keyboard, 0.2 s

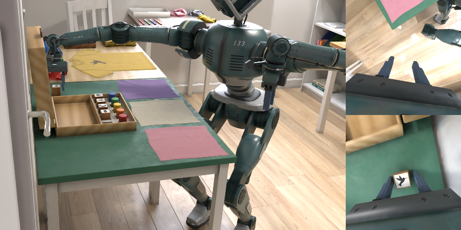R -479 734 1861, 8 95 -31, -97 0 -26, 54. L 365 571 1416, 0 100 0, 42 0 91, 50. Base. Camera 1525, 2 41 91, 100 -6 0

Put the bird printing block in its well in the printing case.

R> r1 x2
